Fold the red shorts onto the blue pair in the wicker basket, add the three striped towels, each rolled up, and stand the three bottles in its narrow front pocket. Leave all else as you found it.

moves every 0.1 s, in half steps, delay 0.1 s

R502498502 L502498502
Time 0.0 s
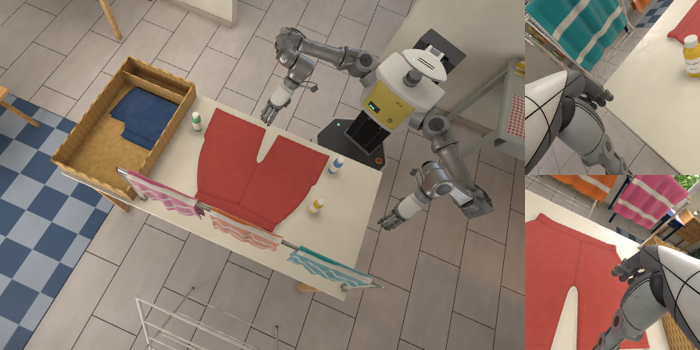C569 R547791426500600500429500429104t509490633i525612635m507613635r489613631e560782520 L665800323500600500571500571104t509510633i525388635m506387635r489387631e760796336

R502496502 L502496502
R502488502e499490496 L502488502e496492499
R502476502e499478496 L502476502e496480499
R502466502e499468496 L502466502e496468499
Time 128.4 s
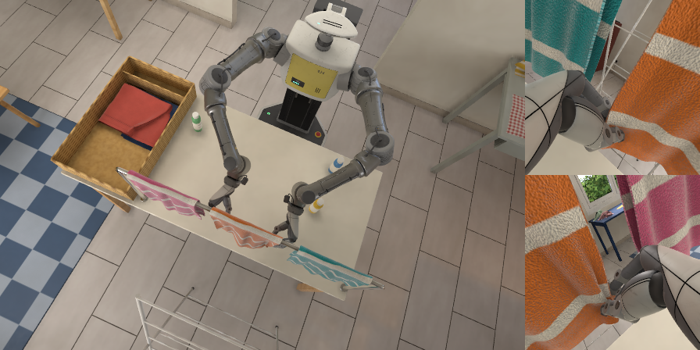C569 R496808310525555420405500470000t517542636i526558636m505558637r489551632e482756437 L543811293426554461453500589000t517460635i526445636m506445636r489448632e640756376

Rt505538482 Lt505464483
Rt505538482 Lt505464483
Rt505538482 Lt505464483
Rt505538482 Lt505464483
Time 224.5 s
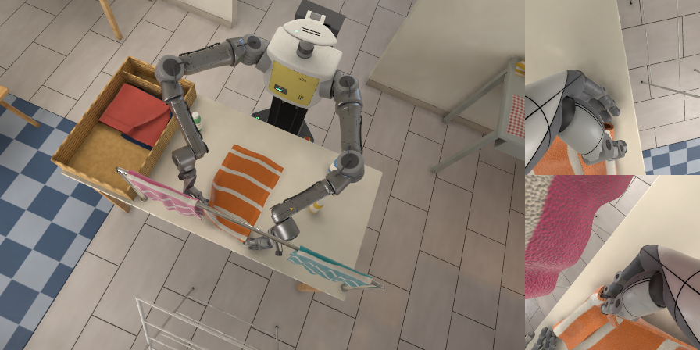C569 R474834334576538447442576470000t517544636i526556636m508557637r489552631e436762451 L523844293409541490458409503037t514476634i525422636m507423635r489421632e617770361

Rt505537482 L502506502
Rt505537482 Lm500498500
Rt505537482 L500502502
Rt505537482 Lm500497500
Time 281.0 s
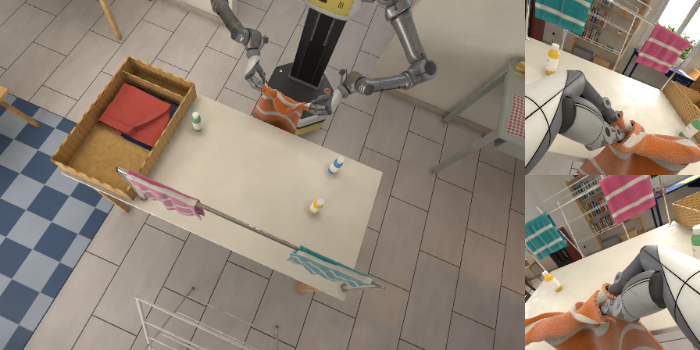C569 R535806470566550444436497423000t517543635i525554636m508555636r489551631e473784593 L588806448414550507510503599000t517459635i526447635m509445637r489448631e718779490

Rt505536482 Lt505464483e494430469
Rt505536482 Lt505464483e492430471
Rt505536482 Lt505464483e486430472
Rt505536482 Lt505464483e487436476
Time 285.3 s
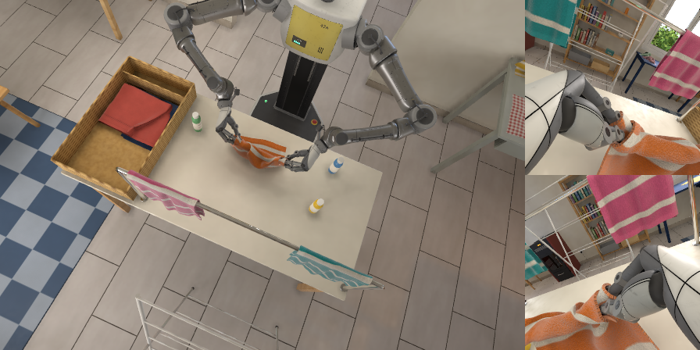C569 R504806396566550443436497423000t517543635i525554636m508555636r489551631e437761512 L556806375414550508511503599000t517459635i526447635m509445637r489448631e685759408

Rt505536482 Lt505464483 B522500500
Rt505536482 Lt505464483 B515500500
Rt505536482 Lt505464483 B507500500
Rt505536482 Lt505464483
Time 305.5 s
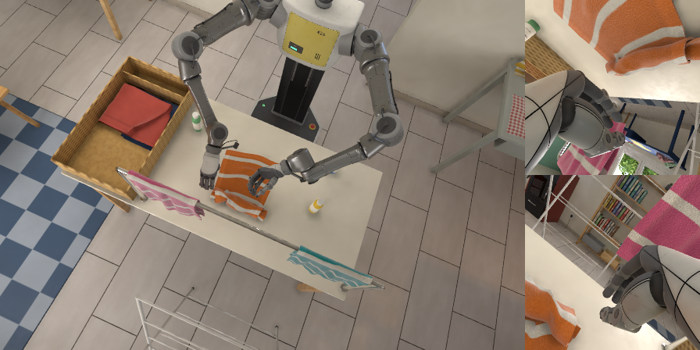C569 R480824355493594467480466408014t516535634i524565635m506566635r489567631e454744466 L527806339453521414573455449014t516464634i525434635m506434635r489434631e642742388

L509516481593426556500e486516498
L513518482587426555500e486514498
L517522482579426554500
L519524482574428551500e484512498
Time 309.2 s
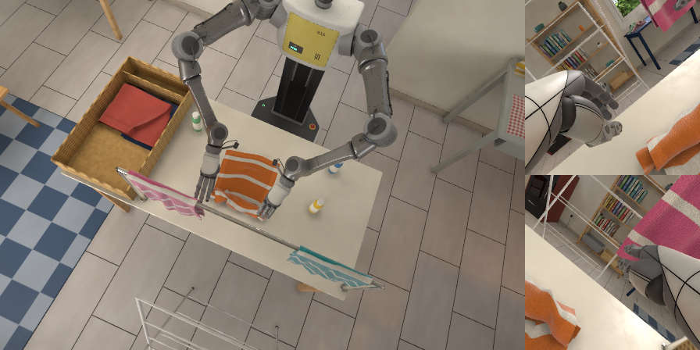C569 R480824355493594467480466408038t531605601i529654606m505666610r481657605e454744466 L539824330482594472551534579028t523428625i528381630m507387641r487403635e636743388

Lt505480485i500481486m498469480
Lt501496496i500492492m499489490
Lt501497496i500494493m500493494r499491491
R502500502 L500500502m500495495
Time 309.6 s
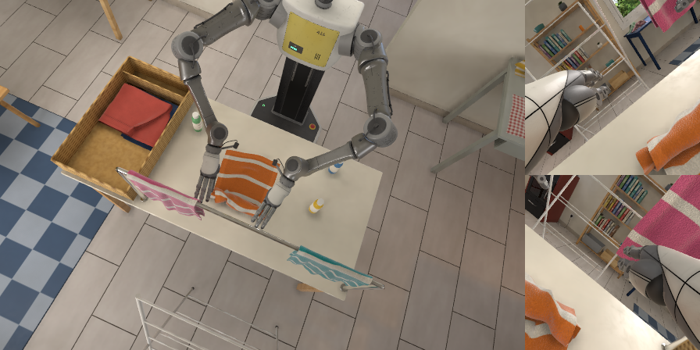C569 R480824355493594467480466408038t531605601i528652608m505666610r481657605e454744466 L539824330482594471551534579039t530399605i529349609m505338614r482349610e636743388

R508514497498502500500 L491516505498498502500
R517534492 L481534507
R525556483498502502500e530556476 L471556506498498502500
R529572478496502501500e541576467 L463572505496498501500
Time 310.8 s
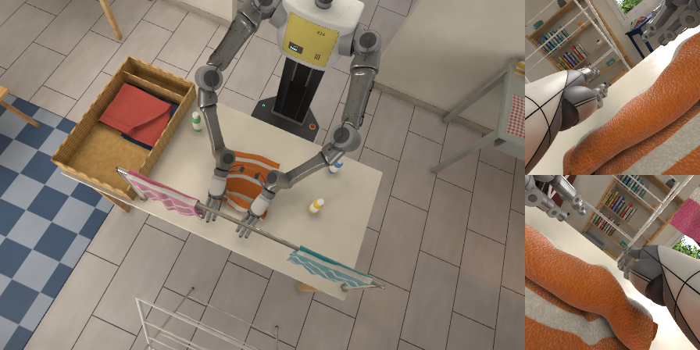C569 R486858340491592463477462410038t531605601i528652608m505666610r481657605e476779456 L523858324481592467547538580040t530396601i529345604m505335610r481344605e614779397

R499518504 L502518502e484528516
R502510502498500500500 L501510504e486520512
R502502502 Le491514509
L502498502
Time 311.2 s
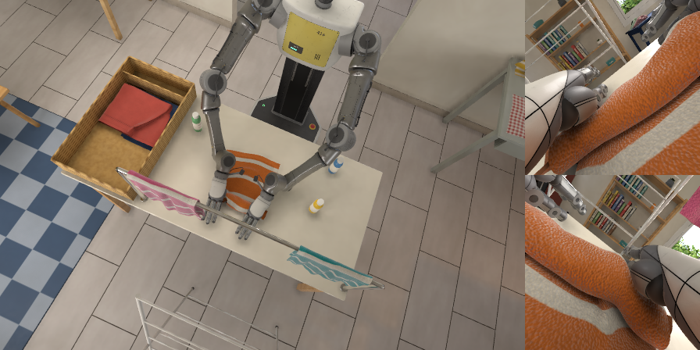C569 R486862339490592462477461411038t531605601i528652608m505666610r481657605e478782456 L523862324480592467547539579040t530396601i529345604m505335610r481344605e613782399

hold
R500498502
hold
hold
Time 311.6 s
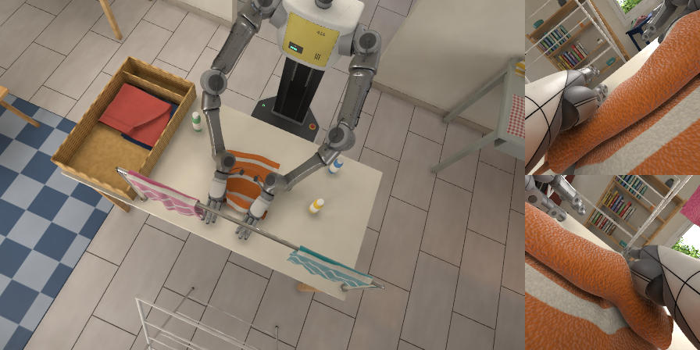C569 R486862339490592462477461411038t531605601i528652608m505666610r481657605e478783456 L523862324480592466547539579040t530396601i529345604m505335610r481344605e613782399

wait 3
L502496502
hold
hold
R503498507 L501500508
R506498513 L504500515500500502500
R510496526 L510496526
R515492536 L515492536
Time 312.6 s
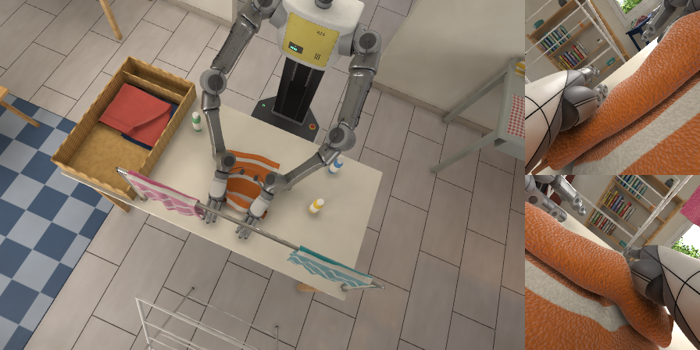C569 R487862341490592462477461411038t531605601i528652608m505666610r481657605e475782458 L524862326480592466546539579040t530396601i529345604m505335610r481344605e616782398

R518490541t500499501e475484508 L516490541e522484489
R516490541 L517490539
R515490538 L517492537
R515492536 L517494539
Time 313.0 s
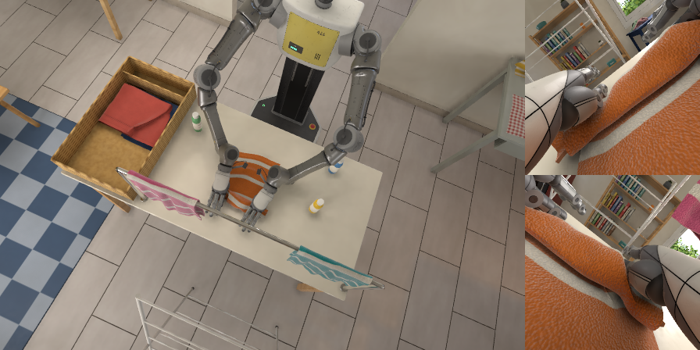C569 R490860350490592462476460411038t530604601i528652608m505666610r481657605e468778461 L527860334479592466546540579040t530396601i529345604m505335610r481344605e622778395

R515492536 L517492539
R517492539e485488508 L515490538e515490494
R517492539 L515492538e513492496
R515492538 L517494539e513494496
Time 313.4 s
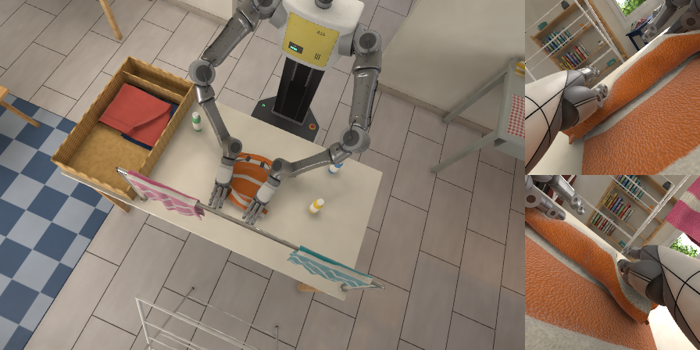C569 R494859358490592462477460411039t530604601i528652608m505666610r481657605e464775464 L530859342479592466546540579040t530396601i529345604m505335610r481344605e627776394

R517494539 L517494539e514498498
R517494539 L515492538e512496498
R517492537 L515494538e510496497
R517494537 L515496536t500500501
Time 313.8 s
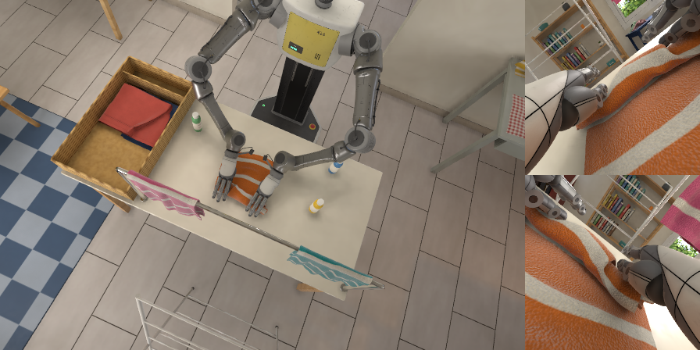C569 R497858366490592462477460411039t530604602i528652608m505666610r481657605e460774467 L534858351479592466546540579040t530395600i529345604m505335610r481344605e632774393

R512494530 L514496528
R509496521 L509496521
R505498511 L504496513
L501498504
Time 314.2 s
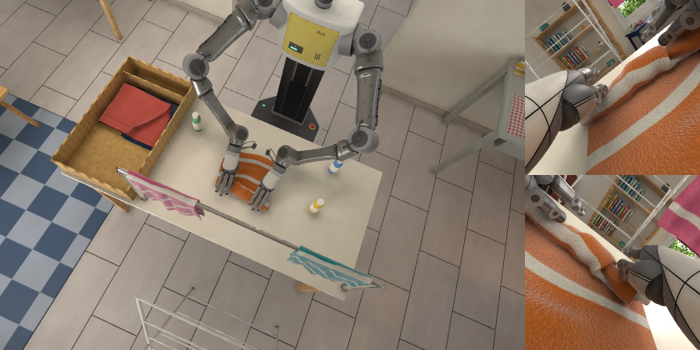C569 R499857371490592462477461411038t530604601i528652608m505666610r481657605e458774468 L536857356480592466546540579039t530395601i529345604m505335610r481344605e634774393

hold
Rt500500499 L500498502
hold
R501498504 L501498504
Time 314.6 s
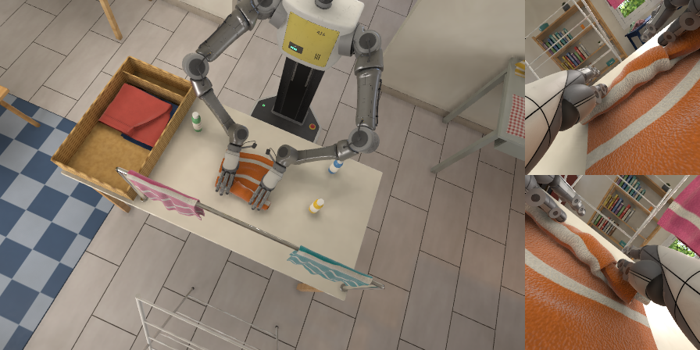C569 R499857371490592462477461411038t531605600i528652608m505666610r481657605e458774468 L536857356480592466546539579039t530395601i529345604m505335610r481344605e634774393

R505498511t500499501 L504498513
R508498517t500500501 L509498521
R510498526 L514498528e504500501
R512500532502498502500t500499501 L515500535498500498500e504500501
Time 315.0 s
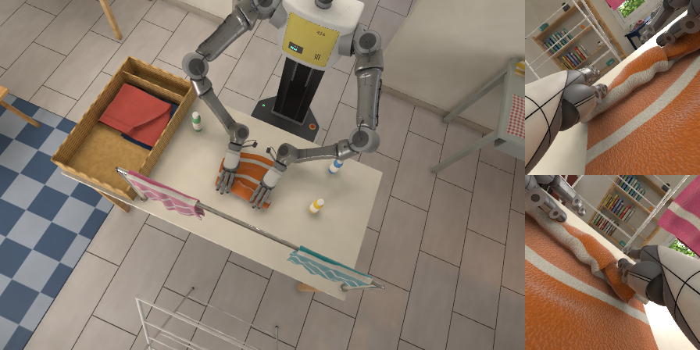C569 R500857374490592462477461411038t531605600i528652608m505666610r481657605e457774470 L538857359480592466546539579039t530395601i529345604m505335610r481344605e636774393

R513506534t500499501 L515508536e504508503
R515512535500500500500t500499502 L515514536
R515512535e499510506 L515514535
R514510532t499498502 L515510536
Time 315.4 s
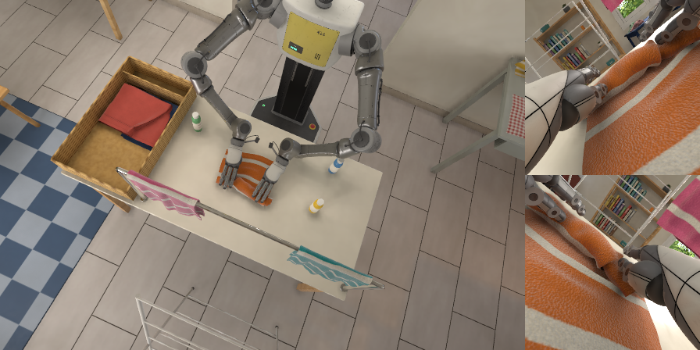C569 R503858381490592462477461411037t531606600i528652608m505666610r481657605e456776472 L541859367480592466547540579039t530395601i529345604m505335610r481344605e638777394

R514504532 L516504543
R512500532t499498502 L520500545e510506503
R512498528 L520498545e508504503
R511498524t500501499 L517498539e508506503
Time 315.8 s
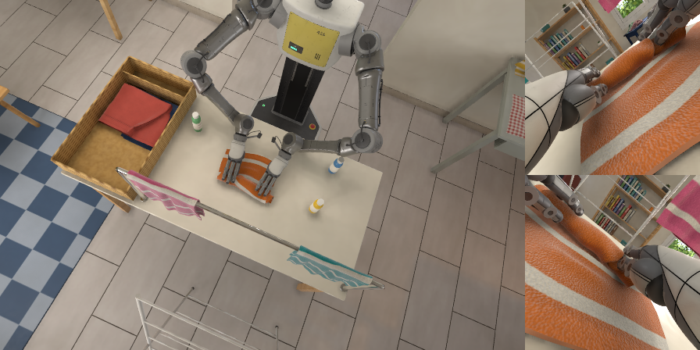C569 R506859388490592462477461411039t530604602i528653608m505666610r481657605e455777474 L545860376480592465547540579039t530395601i529345604m505335610r481343605e640779395

R508500517t500500501i501504495 L510500528e502506502
R503496508t500501499i501504494 L506494517
R501484504i501504494 L503482508
R502472502i501503496 L502470502
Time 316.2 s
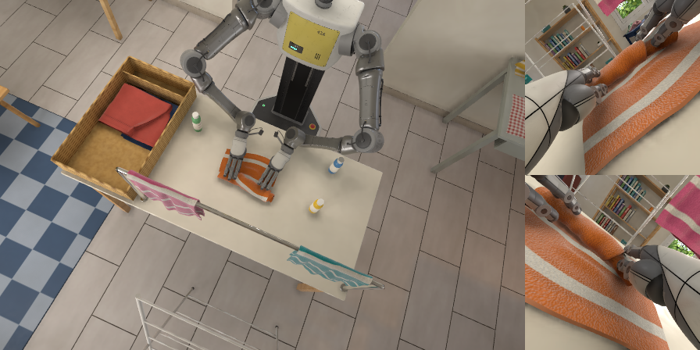C569 R507859391490592462477461411040t530604602i529654606m505666610r481657605e455777475 L547859381480592466547540579039t530395601i529345604m505335610r481343605e641779395

R502460502i500502498e493474495 L502460502
R502454500e491466493 L500454502
R500458500i500502497e493472495 L500458500
R500470502e494480497 L500470500
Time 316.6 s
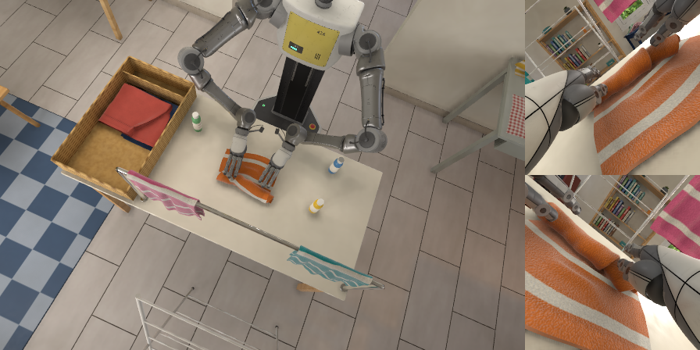C569 R507850391490592462477461411040t530605601i529656604m505666610r481657605e452771474 L547851381480592466547540579039t530395601i529345604m505335610r481343605e643774393

R502486502i500499500 L500482502
Ri500498502
hold
hold
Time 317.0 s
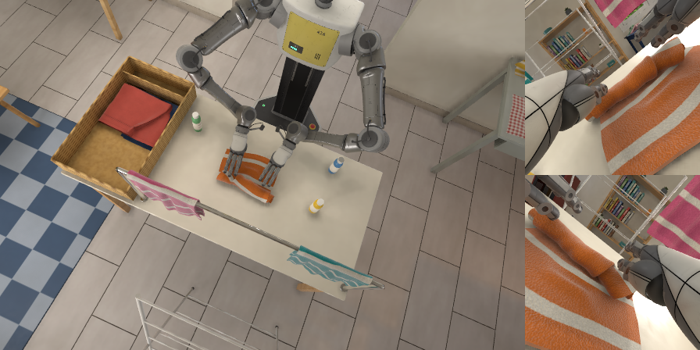C569 R507848391490592462477461411039t530605601i529655605m505666610r481657605e452770474 L547848381481592466547539579039t530395601i529345604m505335610r481343605e643772393

R500496502
hold
L500500502
hold
hold
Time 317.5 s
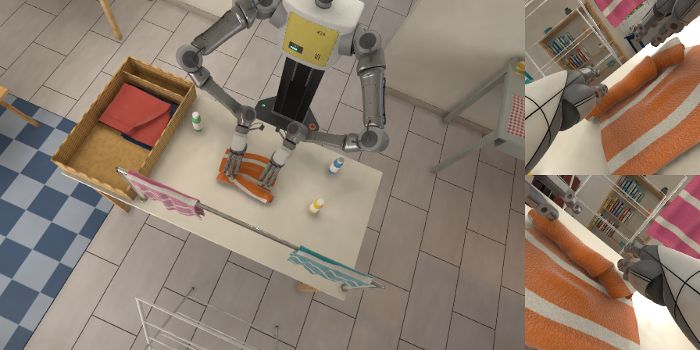C569 R507848391490592462477461411039t530605601i529655605m505666610r481657605e452770474 L547848381481592466547539579039t530395601i529345604m505335610r481343605e643772393

R496498487 L492500483e492492497
R488498472 L483500461e487486494
R480500457 L474498440502500500500e485484494
R477498448 L468496425e479486495
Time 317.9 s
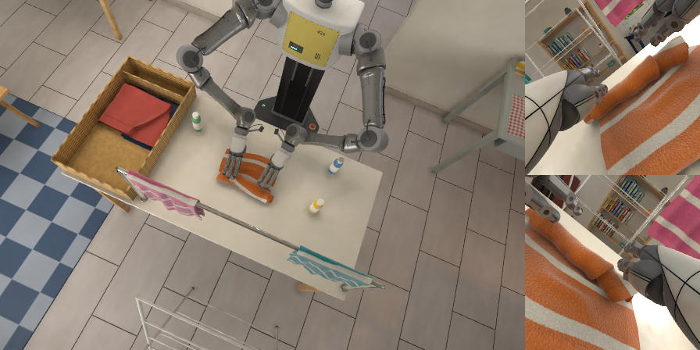C569 R505848386490592462477461411039t530605601i529655605m505666610r481657605e453769472 L544848375481592466547539579039t530395601i529345604m505335610r481343605e641770392

R477496446 L469496421e476490497
R479498449 L471496423e474492496
R479504450 L469502423e468502499
R479510450 L467512422e463514505
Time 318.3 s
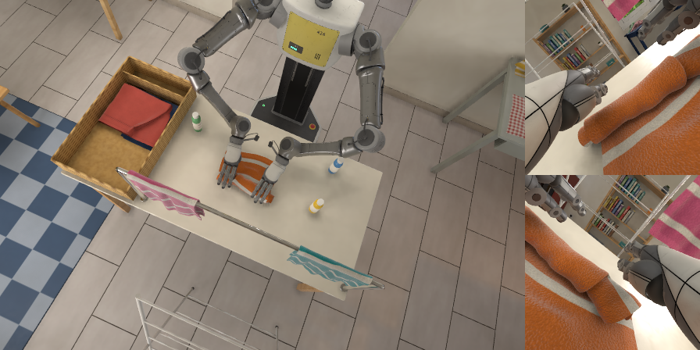C569 R500848374490592463477461411039t530605601i529655605m505666610r481657605e456768469 L537849358481592467547538580039t530395601i529345604m505335610r481343605e635768391

R480520453 L470524425e458526508
R482528459 L473534432e454532512
R490532474 L482538453
R494532487 L491536477
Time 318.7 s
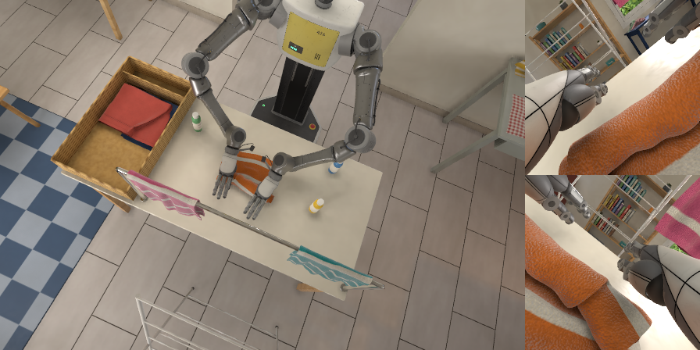C569 R495854364490592463477462411039t530605601i529655605m505666610r481657605e460772466 L530855341481593467547538580039t530395601i529345604m505335610r481343605e626774393

R498534498 L497536493
R502534502 L502534502
R503524507 L505522511
R505510511 L508508515
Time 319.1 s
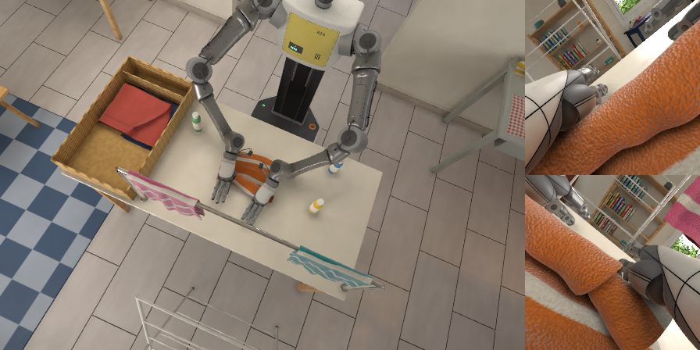C569 R495862363490592463477461411039t530605601i529655605m505666610r481657605e463779466 L529863340481592467547538580039t530395601i529345604m505335610r481343605e625780396

R507498519e498498500 L514496530e512500500
R510494526 L518490543e519490495
R510492526 L520490545e519492495
R511494524 L518490543e519494497
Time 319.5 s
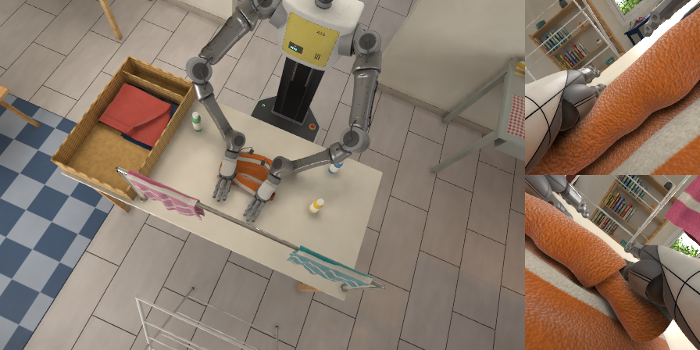C569 R497861367490592462477461411039t530605601i529655605m505666610r481657605e461777468 L532863347480592466547539579039t530395601i529345604m505335610r481343605e629779395

R511494524 L516490543e516496498
R511494524 L516492541e516496498
R509494523 L516492541e516496498
R509494523t500499501 L516490541e514500500
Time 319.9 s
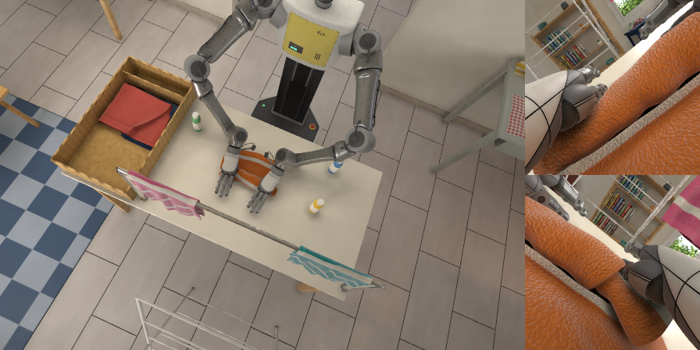C569 R499860372490592462477461411039t530605601i529655605m505666610r481657605e459777469 L536861356480592466547539579039t530395601i529345604m505335610r481343605e634778394

R511494524 L518490541e514498500
R511494522 L517492539e512498500
R506496515 L510496526
R501498506
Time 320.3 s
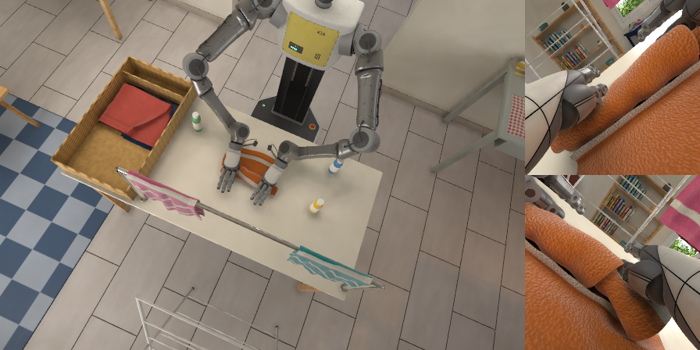C569 R501859376490592462477461411040t530604602i529655605m505666610r481657605e458776471 L539859364480592466547539579039t530395601i529345604m505335610r481343605e637777394

Rt500501500
hold
hold
R505496511t500500501 L507496519
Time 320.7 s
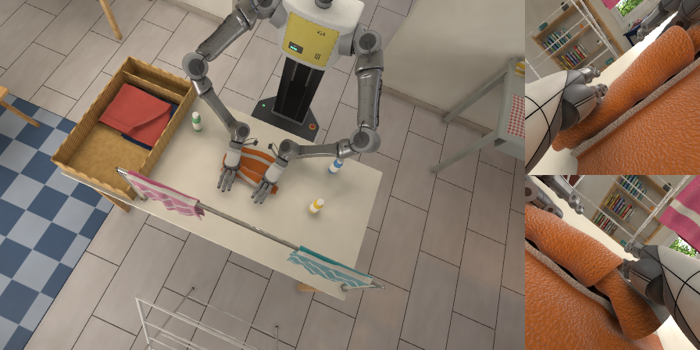C569 R501860376490592462477461411040t530604602i529655605m505666610r481657605e458776471 L539859364480592467547539579039t530395601i529345604m505335610r481343605e637777394

R509494521 L515492536
R510494526t500500501 L518492543e512502502
R511494524t500501499 L518492543e508502501
R511496524 L516494543e510502501
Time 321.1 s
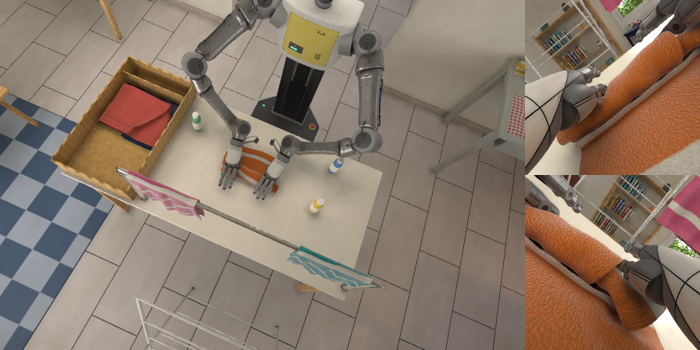C569 R502859381490592462477461411040t530604602i529655605m505666610r481657605e456777472 L542858372480592466547539579039t530395601i529345604m505335610r481343605e640778394

R509496523 L516494541e510504501
R511494524 L516494541e510506503
R511494524 L518496543e510508503
R511494524 L518498543e508508503
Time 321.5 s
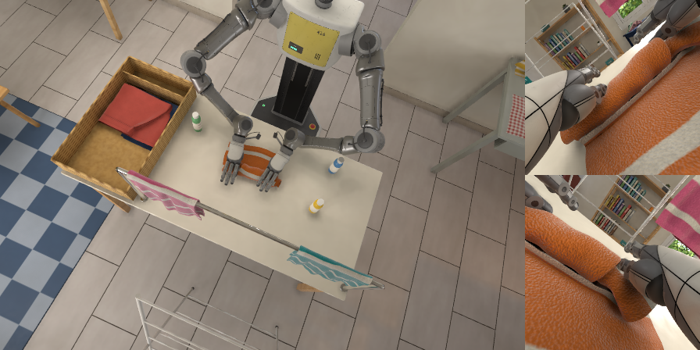C569 R505858385490592462477461411039t531605601i529655605m505666610r481657605e455777474 L546857380480592466547539579039t530395601i529345604m505335610r481343605e643779395

R511496524 L516502543e505510505
R509496521 L516504541e505514507
R509496521 L516506541e505516507
R509496523 L516512541e505520509
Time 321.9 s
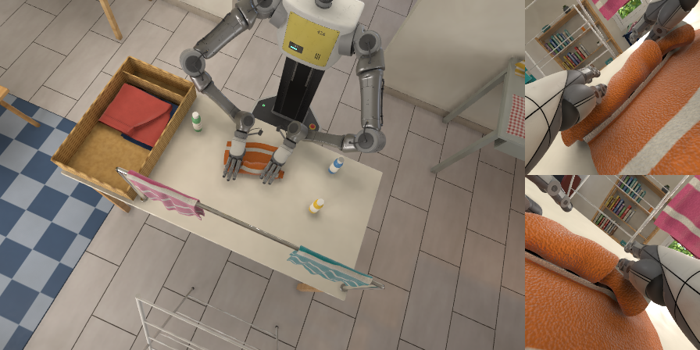C569 R506857390490592462477461411039t531605601i529655605m505666610r481657605e454777476 L550858389480592466547539579039t530395601i529345604m505335610r481343605e645782396

R509496521 L514516540e503522510
R509496521 L516512541e503518508
R511496524 L518504543e505516509
R510496526 L520500545500500500500t499503503e507516509
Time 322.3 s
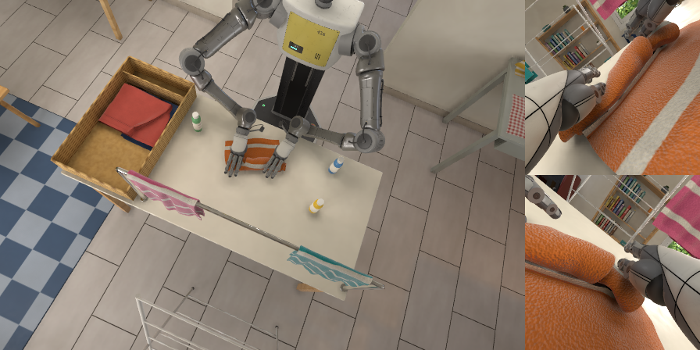C569 R509857395490592462477461411039t531605601i529655605m505666610r481657605e453778477 L553860398480592466547539579038t531393599i529345604m505335610r481343605e646786399

R510498526 L520498545e505516509
R509496521 L515496536t499504504e503510505
R506490513 L510490526
R503472507 L506472513
